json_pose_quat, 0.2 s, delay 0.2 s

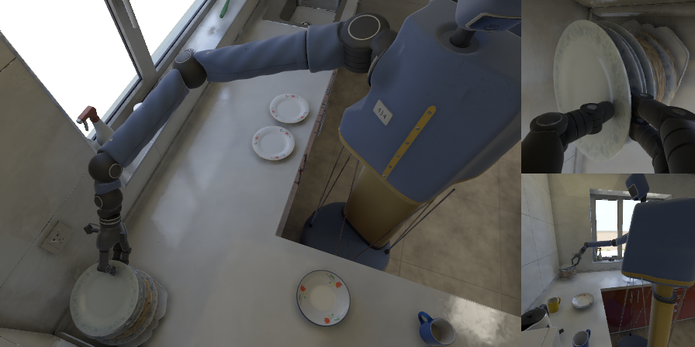R 1036 -258 208, 46 42 -78, -58 -52 -62, 0, tips 0 -3 172, 15 17 178, -15 17 178. Base. Camera 779 247 1253, -28 -43 -86, -81 58 -2
{"arm": {"position": [1.036, -0.258, 0.208], "rotation": [0.303, -0.863, 0.382, -0.132], "gripper": 0.000, "thumb": [0.000, -0.003, 0.172], "index": [0.015, 0.017, 0.178], "middle": [-0.015, 0.017, 0.178]}, "base": [0.000, 0.000, 0.000]}

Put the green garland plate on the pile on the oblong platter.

{"arm": {"position": [1.039, -0.257, 0.209], "rotation": [0.252, -0.879, 0.389, -0.109], "thumb": [0.000, 0.008, 0.166], "index": [0.015, 0.008, 0.174], "middle": [-0.015, 0.009, 0.174]}, "base": [0.000, 0.000, 0.003]}
